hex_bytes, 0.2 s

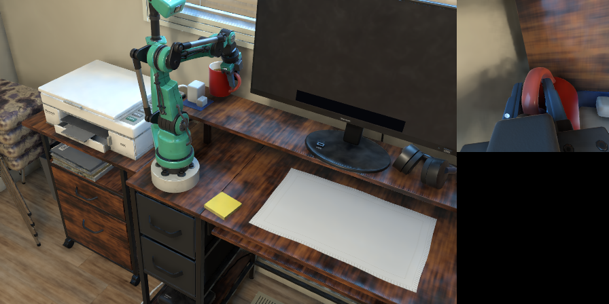R 47 664 1321, 18 94 29, -47 34 -82, 21. Camera 860, 2 59 81, 100 -4 0

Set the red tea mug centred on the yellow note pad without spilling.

87D81379F80C7F9821FF3
